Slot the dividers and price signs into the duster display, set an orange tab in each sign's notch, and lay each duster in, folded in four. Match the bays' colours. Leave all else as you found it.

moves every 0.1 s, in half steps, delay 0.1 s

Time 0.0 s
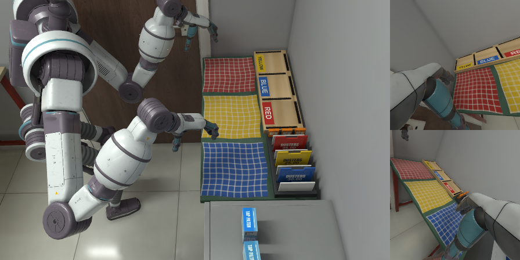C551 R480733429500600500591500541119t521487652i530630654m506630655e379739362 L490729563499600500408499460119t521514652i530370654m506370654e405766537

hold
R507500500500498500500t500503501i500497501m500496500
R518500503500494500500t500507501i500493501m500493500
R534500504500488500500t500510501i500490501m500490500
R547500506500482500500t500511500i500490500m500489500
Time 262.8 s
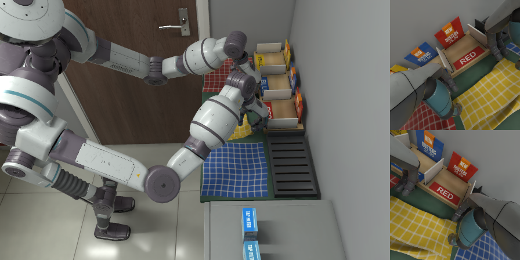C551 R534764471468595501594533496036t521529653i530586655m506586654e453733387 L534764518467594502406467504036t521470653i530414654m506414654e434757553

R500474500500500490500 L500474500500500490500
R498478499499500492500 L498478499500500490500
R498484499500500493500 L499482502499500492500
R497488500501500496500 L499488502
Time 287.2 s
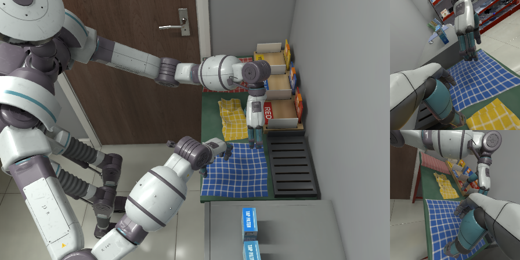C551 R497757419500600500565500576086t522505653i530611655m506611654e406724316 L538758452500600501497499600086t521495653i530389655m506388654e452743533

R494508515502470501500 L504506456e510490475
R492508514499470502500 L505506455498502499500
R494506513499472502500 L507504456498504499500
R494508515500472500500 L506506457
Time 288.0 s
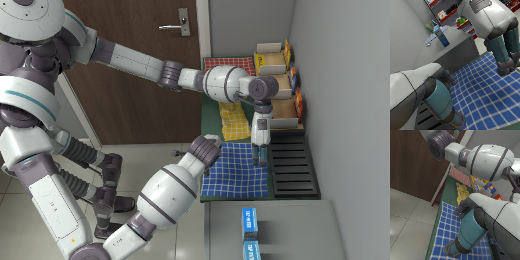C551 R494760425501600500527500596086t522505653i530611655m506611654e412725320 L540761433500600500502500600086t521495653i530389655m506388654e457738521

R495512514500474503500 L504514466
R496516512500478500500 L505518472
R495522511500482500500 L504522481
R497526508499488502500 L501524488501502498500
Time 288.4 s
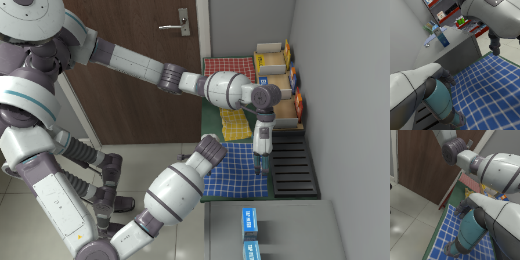C551 R493763428500600500508500600086t522505653i530611655m506611654e415727324 L541765426500600500504500600086t521495653i530389655m506388654e458736515

R499528502499494502500 L499522494
R500524500 L500516500
R500514500 L500510500
L500502500
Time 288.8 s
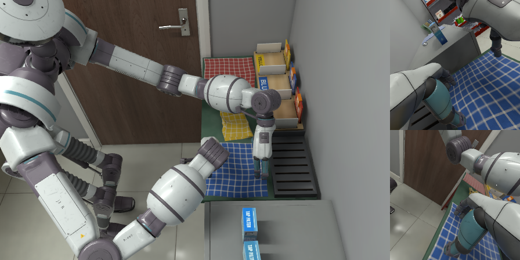C551 R493769428500600500504500600086t522505653i530611655m506611654e416729326 L541769425500600501504499600086t521495653i530389655m506388654e457737514

hold
hold
R500506500 L500506500
R500512500 L502512501
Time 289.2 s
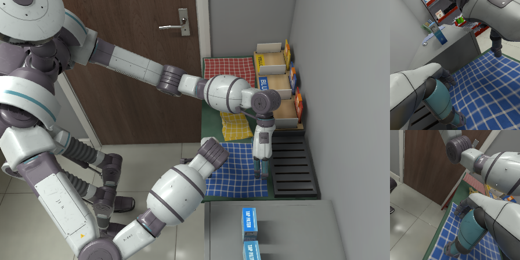C551 R493769428500600500504500600086t522505653i530611655m506611654e416729326 L541769425501600500504500600086t521495653i530389655m506388654e457738514

R500516500 L502514501499498502500
R500514500501500498500 L502514501
R499514502 L499514502
R499512502 L499512502
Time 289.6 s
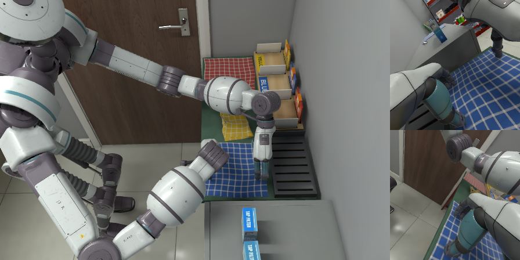C551 R493772428500600500504500600086t522505653i530611655m506611654e415730326 L541772426500600500504500600086t521495653i530389655m506388654e457738513

R500508500 L500508500
L500504500
hold
hold
R500502500 L500502500
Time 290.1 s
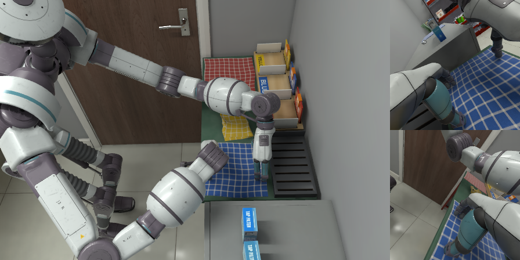C551 R493773428500600500504500600086t522505653i530611655m506611654e414731326 L541773426500600500504500600086t521495653i530389655m506388654e456739513

R500504500 L500504500
R500506500 L500506500
R500506500 L500508500
R500506500 Lm500500501
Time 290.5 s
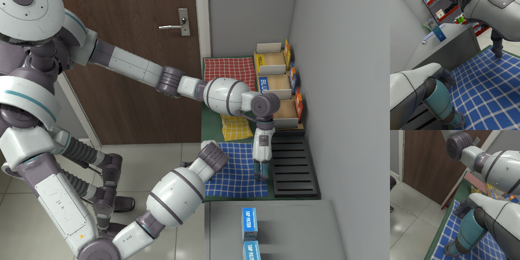C551 R493774428500600500504500600086t522505653i530611655m506611654e414731326 L541774426500600500504500600086t521495653i530389655m506389654e456739513

hold
L502508501
R500508500
hold
Rm500500501 Lm499500501
Rt500499500
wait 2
Rt500503500i500496500m500497500 Lt500497500i500502500m500504501
Rt500507500i500493500m500493500 Lt500494500i500506500m500507500
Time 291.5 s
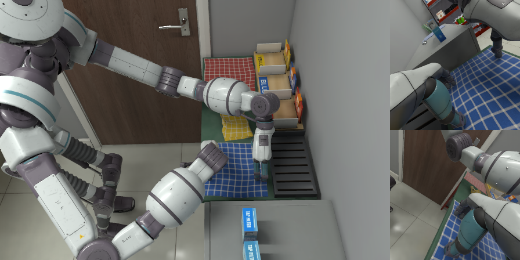C551 R493774428501600501504499600086t521504653i530611655m506611654e414731326 L541774426500600499504501600086t521496653i530389655m506389654e456740514

Rt500510500i500490500m500490500 Lt500491500i500509500m500510500
R501506498t500512500i500488500m500493500 Lt500489500i500510500m501500500
Rt500512500i500488500m500502500 Lt500489500i500511500m500499500
Rt500511500i500488500 Lt500490500i500511500
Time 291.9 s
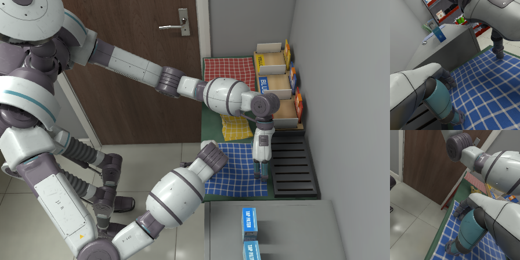C551 R493774428501600501504499600071t521512653i530603655m506603654e414731326 L541774425500600499504501600073t521488653i530399655m506391655e456740513

R502508501t500510500i500501500 Lt500490500i500511500
R501508498t501510500 Lt500490500i500513500
Rt501499500i500499500m500499500 Lt500490500i500514499
Rt501506499i500492500m500496500 Lt500491500i500515499
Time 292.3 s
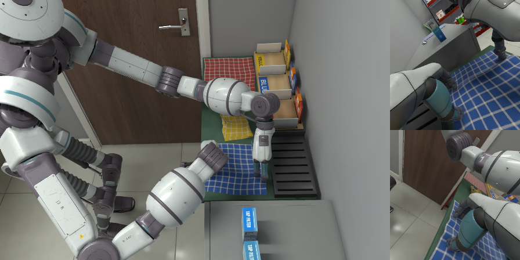C551 R493774428500600500504500600066t521520654i530602655m506609654e414731326 L541773425500600499504501600060t521479654i529406656m506390654e456739513

R500506503t502514498i499485499m500493500 Lt500490500i500503499
Rt502522496i499481497m500491499 Lt500490499
Rt502520496i500482497m500491499 L502508501t500497499i500504499
R502506497t501515497i500485498m500490499 Lt500493498i500511498m500504500
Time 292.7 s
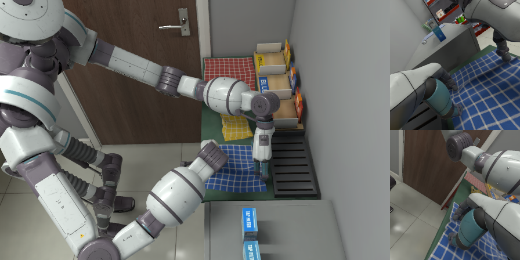C551 R493774429500600500504499600038t523535651i529587653m506601654e414731327 L541773426500600500503500600051t522472654i530411655m506390655e456739514

R502506497t500510498i500491499m500490499 Lt501486497i500517497m500507500
Rt500508499i500493499m500490499 Lt502480495i500519495m500508499
Rt500507499i500494499m500491499 L500508503t501483495i500516496m500508499
Rt500506499i500494499m500492499 Lt501488496i500511497m500508499
